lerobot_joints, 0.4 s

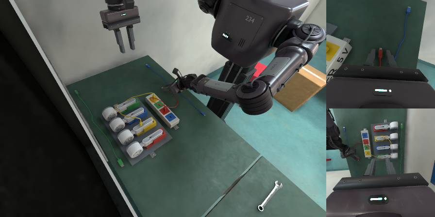R joints 133 14 -133 62 -75 60 43, 596 -136 402, 0 23 -97, 100 0 0, 29. L joints 74 10 -124 102 -3 -29 84, 343 -186 22, 23 -71 -67, -95 -31 0, 30. Torso joints 748. Base. Camera 834 342 734, -42 -45 -79, -79 61 7
{"right_j1.pos": 133.5, "right_j2.pos": 13.6, "right_j3.pos": -132.7, "right_j4.pos": 61.5, "right_j5.pos": -74.8, "right_j6.pos": 60.3, "right_j7.pos": 43.3, "right_grip.pos": 26, "left_j1.pos": 74.3, "left_j2.pos": 9.6, "left_j3.pos": -124.4, "left_j4.pos": 102.4, "left_j5.pos": -2.9, "left_j6.pos": -28.5, "left_j7.pos": 83.9, "left_grip.pos": 28, "t1.pos": 748.3, "forward.pos": 0.0, "left.pos": 0.0, "turn_left.pos": 0.0}

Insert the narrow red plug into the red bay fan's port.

{"right_j1.pos": 133.4, "right_j2.pos": 13.5, "right_j3.pos": -132.8, "right_j4.pos": 61.4, "right_j5.pos": -74.8, "right_j6.pos": 60.4, "right_j7.pos": 43.2, "right_grip.pos": 26, "left_j1.pos": 73.3, "left_j2.pos": 9.4, "left_j3.pos": -124.9, "left_j4.pos": 101.3, "left_j5.pos": -1.9, "left_j6.pos": -28.1, "left_j7.pos": 83.0, "left_grip.pos": 0, "t1.pos": 748.3, "forward.pos": 0.0, "left.pos": 0.0, "turn_left.pos": 0.0}
